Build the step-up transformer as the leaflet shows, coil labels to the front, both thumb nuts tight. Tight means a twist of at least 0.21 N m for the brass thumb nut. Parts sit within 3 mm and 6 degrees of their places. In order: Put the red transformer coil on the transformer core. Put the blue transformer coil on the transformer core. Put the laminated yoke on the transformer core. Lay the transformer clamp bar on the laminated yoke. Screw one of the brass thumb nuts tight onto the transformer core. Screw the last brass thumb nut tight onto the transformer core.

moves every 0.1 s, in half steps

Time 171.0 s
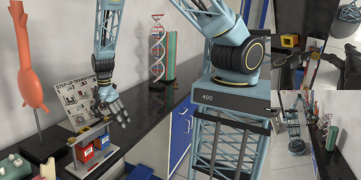C519 R465606447500600500593500464029t500472658i530600675m500524660r470608671e503447385

R500500500502404501500i500512493r500511492
R500498500500402500500t500498500i500512492m500503500r500509494
R499498502500402500500t500501499i500514489
R499498502500400500500i500513490m500499500r500507494
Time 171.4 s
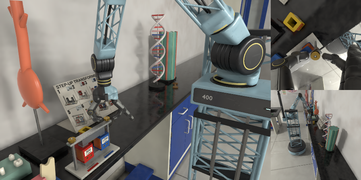C519 R465606448500600500595500532038t500468658i530613667m500529660r470616664e505441395

R500500500500398500500r500508493
R500500500500394500500i500505496r500507494
R500500500500392500500i500503497
R500498500500390500500
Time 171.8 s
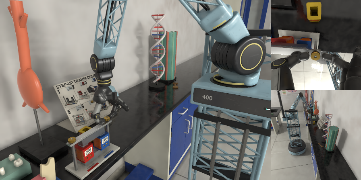C519 R465606448500600501547499588036t500469657i530623659m500528660r470624658e507437406

R500498500498388499500i500502498
R498498499498388499500i500504496
R499500502500388500500
R500500500500388500500
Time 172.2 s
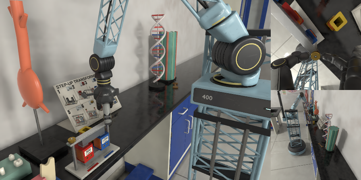C519 R465606448500600500469500595036t500469658i530622660m500528660r470624657e509434418

R501500498500388500500
R499500497500388500500
R500500500500386500500i500505496
R500498500498386499500
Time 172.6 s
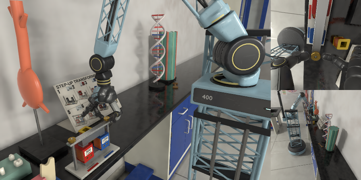C519 R465606447500600501410500543036t500469658i530622659m500528660r470624657e511432428

R500498500498396499500i500503497
R500500500500434500500
R500500500500474500500i500499501
hold
